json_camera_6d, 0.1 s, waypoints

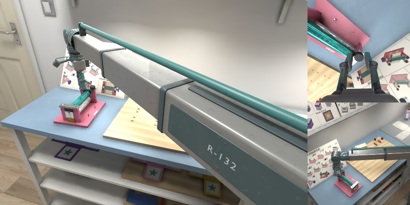R -360 -91 918, -5 85 52, -52 -46 71, 34. Base. Camera 529, 5 -85 -52
{"arm": {"position": [-0.360, -0.091, 0.918], "rotation": [-0.850, 0.237, -0.470, -0.524, -0.464, 0.714], "gripper": 0.034}, "base": [0.000, 0.000, 0.000]}

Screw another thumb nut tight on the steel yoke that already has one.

{"arm": {"position": [-0.360, -0.090, 0.918], "rotation": [-0.192, 0.502, -0.843, -0.980, -0.141, 0.140], "gripper": 0.034}, "base": [0.000, 0.000, 0.000]}
